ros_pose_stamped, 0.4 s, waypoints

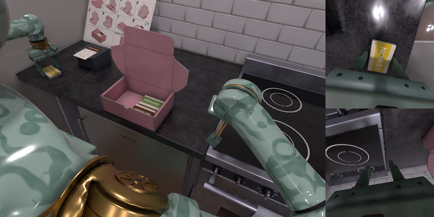R 475 -326 134, 64 0 -77, 0 100 0, 50. L 522 497 15, 0 0 -100, -97 24 0, 66. Base. Camera 14 -317 548, 67 30 -68, 43 -90 3
right_pose: {position: {x: 0.4751, y: -0.3262, z: 0.1336}, orientation: {x: -0.003, y: 0.940, z: 0.000, w: 0.341}}
right_gripper: {position: 0.0501}
left_pose: {position: {x: 0.5224, y: 0.4970, z: 0.0150}, orientation: {x: 0.618, y: -0.786, z: -0.001, w: 0.001}}
left_gripper: {position: 0.0656}
base: {forward: 0.0000, left: 0.0000, turn_left: 0.000}

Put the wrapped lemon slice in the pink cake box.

right_pose: {position: {x: 0.4750, y: -0.3263, z: 0.1335}, orientation: {x: -0.003, y: 0.940, z: 0.000, w: 0.340}}
left_pose: {position: {x: 0.5224, y: 0.4971, z: 0.0149}, orientation: {x: 0.618, y: -0.786, z: -0.001, w: 0.001}}
left_gripper: {position: 0.0595}
base: {forward: 0.0001, left: -0.0001, turn_left: 0.000}
